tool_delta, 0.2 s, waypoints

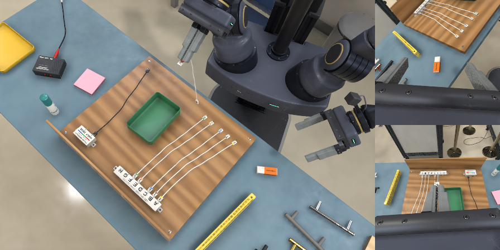R 18 548 426, -46 63 -63, -80 0 60, 2. L 352 748 306, -80 57 -18, 7 39 92, 110. Camera 870, 4 91 42, 100 -4 0

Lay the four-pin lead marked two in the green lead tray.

R524518512500502500501 L500500500
